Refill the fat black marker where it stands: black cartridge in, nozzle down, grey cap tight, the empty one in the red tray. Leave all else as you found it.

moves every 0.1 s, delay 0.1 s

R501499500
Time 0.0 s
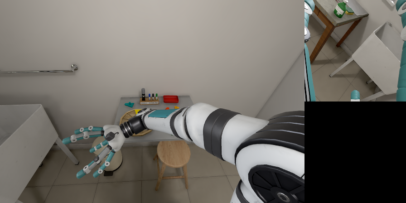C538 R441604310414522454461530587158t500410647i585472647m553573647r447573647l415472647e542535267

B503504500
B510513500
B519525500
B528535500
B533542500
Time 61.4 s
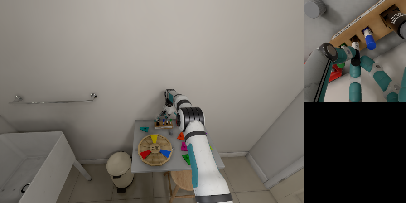C538 R533691440500600500495500600011t500487646i608465633m508512647r492511647l391465633e541595343

R501454498
R495454498t500503499i499501501l504501503
R483461498i497501502
R471474498
R464489498
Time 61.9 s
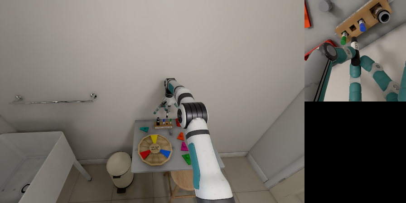C538 R530668439500600500495500600011t500487646i604466636m508511647r492511646l396466637e539586339

R465499497
R473502497
R484500498
hold
R500499499
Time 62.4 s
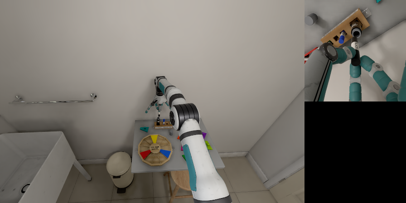C538 R514666439500600500495500600011t500487646i602467638m508512647r492511647l398467638e533588339

hold
hold
R500504498
R499510498
R499512498
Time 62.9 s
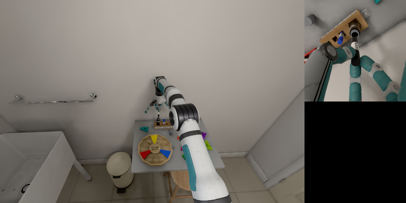C538 R513667439500600500495500600011t500487646i602467638m508512647r492511647l398467638e532588339

R501513499
R503516499
R504521499
R503525499
R502526499
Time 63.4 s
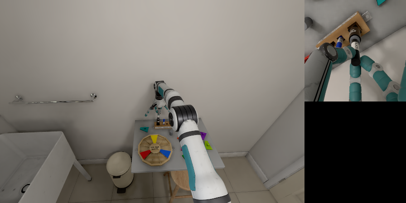C538 R514678439500600500495500600011t500487647i602467638m508512647r492511646l398467638e532593341

R502520499
R502513499
R501505499m498497498r501498499l501500500
hold
hold
